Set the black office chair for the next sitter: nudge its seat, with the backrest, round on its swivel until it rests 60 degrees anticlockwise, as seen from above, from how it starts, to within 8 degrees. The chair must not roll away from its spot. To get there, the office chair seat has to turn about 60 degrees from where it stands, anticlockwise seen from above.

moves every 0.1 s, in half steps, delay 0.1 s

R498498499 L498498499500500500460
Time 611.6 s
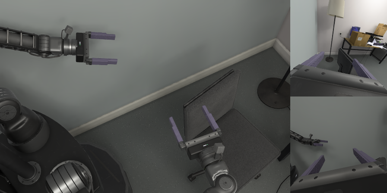C561 R523742367466507594594501534110e479735252 L457744441595529512512503401110e337669399

L502502496500500500460
R497498501 L508506497500500500460
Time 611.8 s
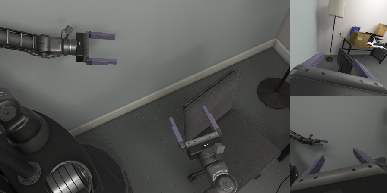C561 R523742367466507594594501534110e479735252 L458744440595529512512503401110e338669399

L522516495499502502500
L537526490500502504460
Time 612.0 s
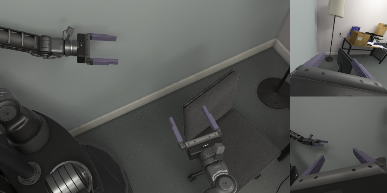C561 R523742367466507594594501534110e479735252 L460746440595530511511503401094e340669401

L552538486499502506460
L565548481499504506460
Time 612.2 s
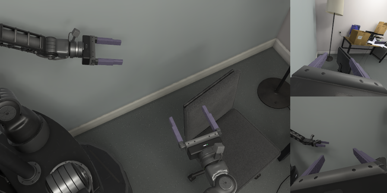C561 R523742367466507594594501534110e479735252 L466750438594532510510503401076e346670405

L575556479499504506460
L581560477499504506460
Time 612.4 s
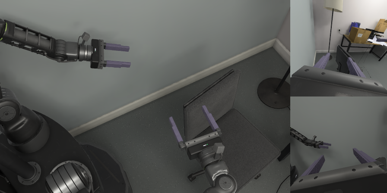C561 R523742367466507594594501534110e479735252 L475756436593535508508503400058e356671411

L582562480499504508460
L580564483499506508460
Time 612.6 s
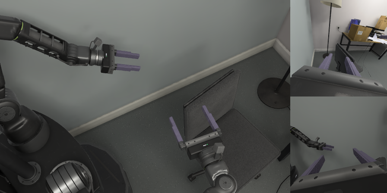C561 R523742367466507594594502534110e479735252 L484763434592538507506502400040e367674416

L580566483499506508460
L579568485499504508500
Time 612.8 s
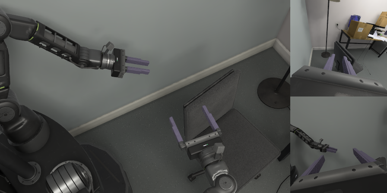C561 R523742367466507594594502534110e479735252 L493771432591541504504502400022e377679419

L576570486501504507500
L574572487501504507500
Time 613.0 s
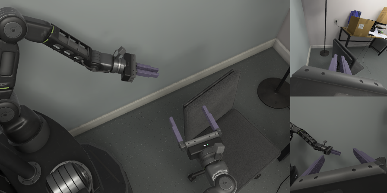C561 R523742367466507594594502534110e479735252 L502779430590544502502502400004e387684421

L572574491499504508500
L572574491499504508500
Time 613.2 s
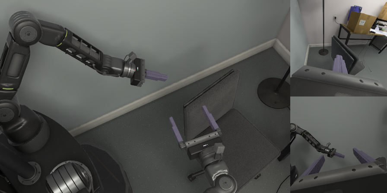C561 R523742367466507594594502534110e479735252 L510788429589547500500501400000e396691422

L569576494499504508500
L565574492499504506500
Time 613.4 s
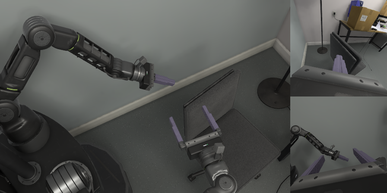C561 R523742367466507594594502534110e479735252 L519796428587549498498501400000e404699423

L556570492499504506500
L545562492499504506500
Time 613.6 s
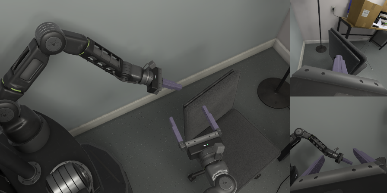C561 R523742367466507594594502534110e479735252 L525805426586552497496500400000e410707423

L534548493500502504500
L523536493501500503500
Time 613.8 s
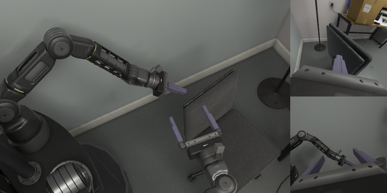C561 R523742367466507594594502534110e479735252 L529811425584554496495500400000e413713423

L514524493501500503500
L508514497
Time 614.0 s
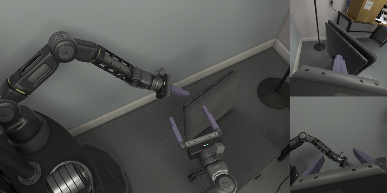C561 R523742367466507594594502534110e479735252 L531814425584554496495500400000e415716422

L503506499
hold
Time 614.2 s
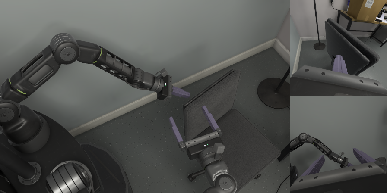C561 R523742367466507594594502534110e479735252 L532815424584555496495500400000e416717422

hold
hold
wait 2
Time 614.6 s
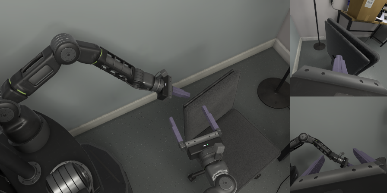C561 R523742367466507594594502534110e479735252 L532815424584555496495500400000e416717422

L497496501
hold
hold
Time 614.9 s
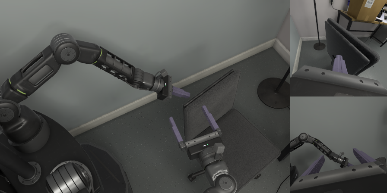C561 R523742367466507594594502534110e479735252 L532815425584555496495500400000e416717422

L496496498
L497496492500502500500
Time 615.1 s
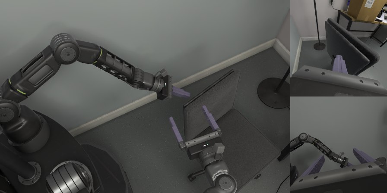C561 R523742367466507594594502534110e479735252 L532815424584555496495500400000e416716422

L499498482498504499500
L498500471498504499500
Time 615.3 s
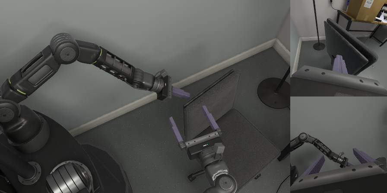C561 R523742367466507594594502534110e479735252 L532814423584555494494500400000e416716422

L497498459500506500500
L490496445502508501500
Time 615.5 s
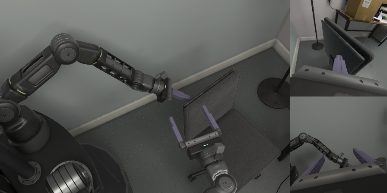C561 R523742367466507594594502534110e479735252 L532814418584555493491500400000e417716420

L479498434501510503500
L473498424499514502500
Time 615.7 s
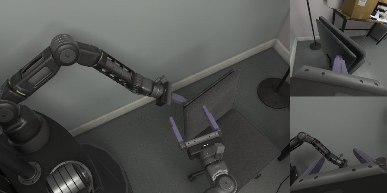C561 R523742367466507594594502534110e479735252 L529814412583555490488500401000e417713417

L473498413499518502500
L480498412499518502500
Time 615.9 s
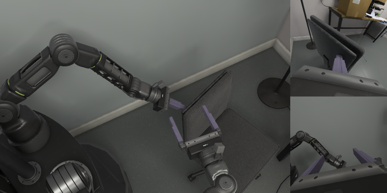C561 R523742367466507594594501534110e479735252 L526814403582556485482500402000e417711416

L484498409499518502500
L491496408501518503500e509496480
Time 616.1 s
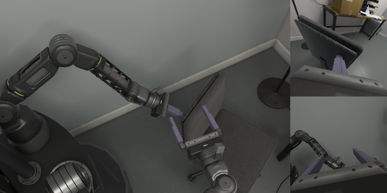C561 R523742367466507594594502534110e479735252 L525814393580556480475500403000e418709413

L496496411501516503500e512500479
L500496412499516502500
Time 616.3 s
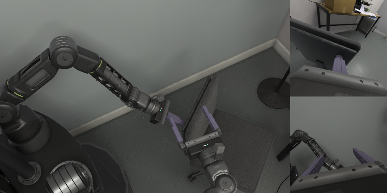C561 R523742367466507594594502534110e479735252 L525814383578558475470500405000e419709411

L504498412500518500500
L511498417502518501500
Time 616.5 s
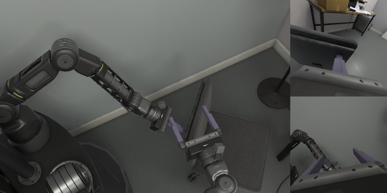C561 R523742367466507594594501534110e479735252 L525814373576558470463500407000e421710408

L516496420502516501500
L520496426499514502500
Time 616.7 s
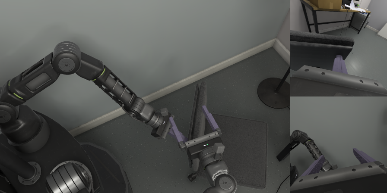C561 R523742367466507594594502534110e479735252 L527814364573559466457500410000e423711405

L521496435499512502500
L519498449502510501500
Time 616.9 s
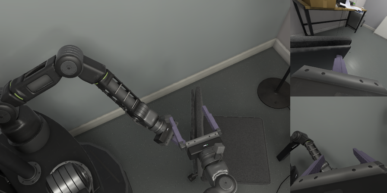C561 R523742367466507594594502534110e479735252 L529814357571560462453499412000e424714405

L516498459500510500500
L513498471500508500500
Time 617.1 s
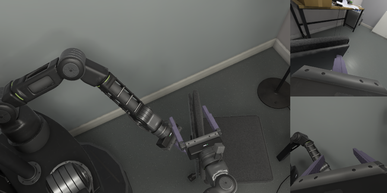C561 R523742367466507594594501534110e479735252 L531814352569560460450500413000e425717405

L508498482
L505498489500502500500
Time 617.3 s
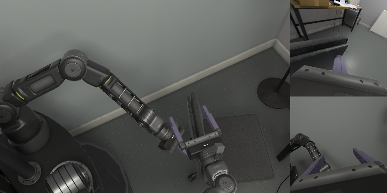C561 R523742367466507594594502534110e479735252 L533814350568560459449500414000e426719405

L502498495
hold
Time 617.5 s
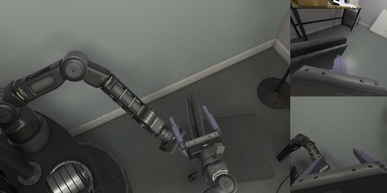C561 R523742367466507594594501534110e479735252 L533814349568560458448500415000e426720405

hold
L489498500
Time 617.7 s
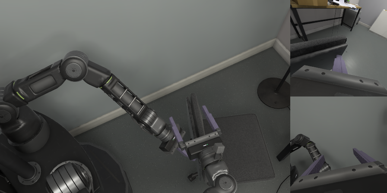C561 R523742367466507594594501534110e479735252 L533814349568560458448500415000e426721405

L475498497501500498540
L452498494500500500540
